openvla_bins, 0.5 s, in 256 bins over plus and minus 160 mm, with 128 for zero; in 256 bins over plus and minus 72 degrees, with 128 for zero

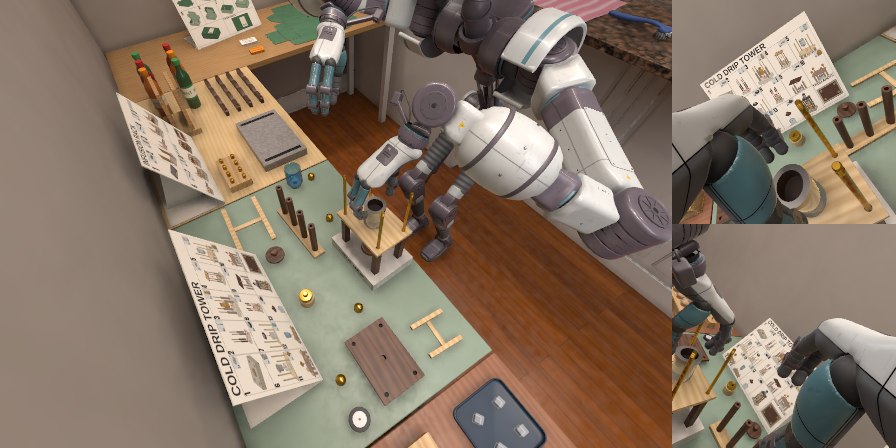R -23 -302 788, -8 81 59, -32 54 -78, 73, tips 21 11 153, 34 104 154, 10 104 154. L 94 -60 769, 5 57 82, 81 -50 30, 73, tips 21 -11 153, 30 -105 155, 5 -105 155. Base. Camera 861, -4 -58 -82

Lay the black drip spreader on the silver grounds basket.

128 128 128 128 128 128 155 128 128 128 128 128 128 128 128 128 135 176 89 128 124 122 156 128 127 128 128 128 128 128 128 128 128 128 128
